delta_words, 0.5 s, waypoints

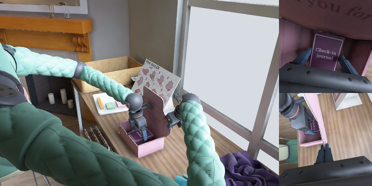R 146 623 897, -26 84 47, 87 0 49, 2. L 5 745 1002, 15 98 8, 48 0 -88, 90. Base. Camera 796, 0 45 89, 100 0 0

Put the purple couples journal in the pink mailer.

R right 0 tipaway 0 close 2 L down 31 tipaway 0 close 4
